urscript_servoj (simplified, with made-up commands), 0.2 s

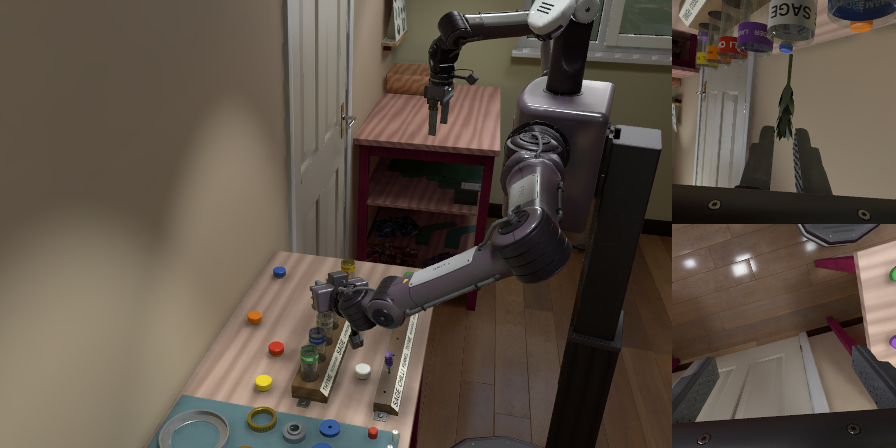R joints 162 56 -146 118 -85 33 135, 397 -319 366, 0 0 -100, 0 100 0, 110. L joints 92 102 -132 109 7 34 60, 446 340 190, 67 -67 -31, 71 71 0, 15. Torso joints 868. Base. Camera -45 1392 912, 36 -82 -44, -91 -41 1
right: servoj([2.8204, 0.9836, -2.5395, 2.0561, -1.4752, 0.5838, 2.3548])
right: rq_move(0)
left: servoj([1.6032, 1.7882, -2.3120, 1.9089, 0.1176, 0.5917, 1.0508])
left: rq_move(220)
set_torso([0.868])
set_base([0.000, 0.000, 0.0000])

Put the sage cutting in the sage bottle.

right: servoj([2.8161, 0.9834, -2.5401, 2.0559, -1.4714, 0.5810, 2.3564])
left: servoj([1.5852, 1.7434, -2.3574, 1.8746, 0.1973, 0.5934, 1.0631])
left: rq_move(222)
set_torso([0.869])
set_base([0.000, 0.000, -0.0002])
